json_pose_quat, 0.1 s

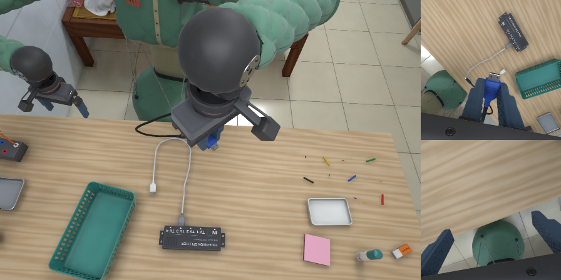R 689 -82 125, 0 0 -100, 0 -100 0, 110. L 856 401 446, -2 -2 -100, 78 -63 0, 19. Camera 1077 433 869, -46 -6 -89, -20 98 4
{"right": {"position": [0.689, -0.082, 0.125], "rotation": [0.001, 1.000, 0.000, -0.001], "gripper": 0.110}, "left": {"position": [0.856, 0.401, 0.446], "rotation": [0.007, 0.902, 0.431, -0.013], "gripper": 0.019}}

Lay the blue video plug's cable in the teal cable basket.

{"right": {"position": [0.689, -0.081, 0.125]}, "left": {"position": [0.867, 0.386, 0.464], "rotation": [0.012, 0.855, 0.519, -0.013], "gripper": 0.000}}
